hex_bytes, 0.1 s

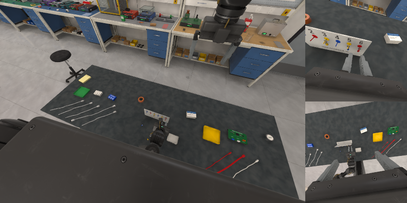R 209 233 359, 0 100 0, 96 0 -28, 110. L 86 739 296, 28 64 71, 93 0 -37, 22. Camera 806, 0 83 56, 100 0 0

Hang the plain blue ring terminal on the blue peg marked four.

8008008008008008000007F977E7F5800800800CCB
